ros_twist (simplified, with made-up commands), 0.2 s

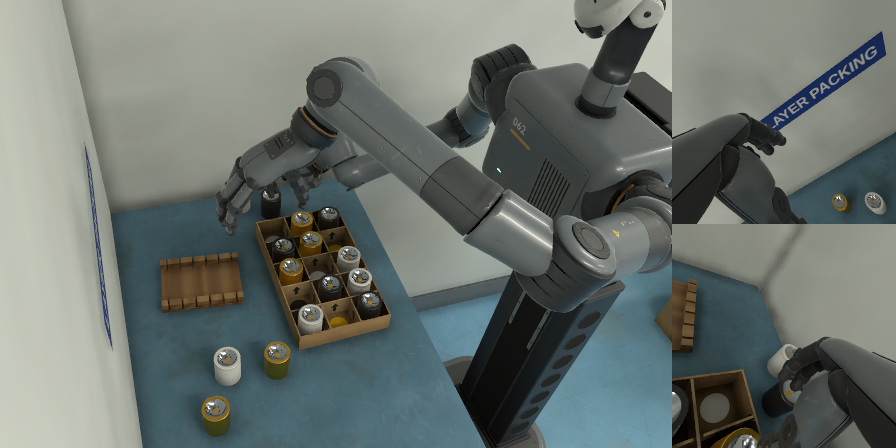R 416 -425 118, 1 -1 -100, 63 -78 1, 62, tips 17 7 124, 27 86 125, 6 86 125, -13 40 66. L 619 -19 535, 0 0 -100, -100 0 0, 96, tips 17 13 122, 29 -106 123, 6 -107 125, -18 -107 121. Base. Camera 841 611 1186, -34 -61 -71, -91 39 9

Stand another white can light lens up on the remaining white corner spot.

right_twist: {linear: {x: 0.135, y: -0.192, z: -0.017}, angular: {x: 0.01, y: 0.00, z: -0.27}}
right_gripper: {position: 0.062}
right_thumb: {thumb_x: 0.000, thumb_y: 0.000, thumb_z: 0.000}
right_index: {index_x: 0.000, index_y: 0.000, index_z: 0.000}
right_middle: {middle_x: 0.000, middle_y: 0.000, middle_z: 0.000}
right_ring: {ring_x: 0.000, ring_y: 0.000, ring_z: 0.000}
left_twist: {linear: {x: 0.000, y: 0.000, z: 0.000}, angular: {x: 0.00, y: 0.00, z: 0.00}}
left_gripper: {position: 0.096}
left_thumb: {thumb_x: 0.000, thumb_y: 0.000, thumb_z: 0.000}
left_index: {index_x: 0.000, index_y: 0.000, index_z: 0.000}
left_middle: {middle_x: 0.000, middle_y: 0.000, middle_z: 0.000}
left_ring: {ring_x: 0.000, ring_y: 0.000, ring_z: 0.000}
cmd_vel: {linear: {x: 0.000, y: 0.000}, angular: {z: 0.00}}
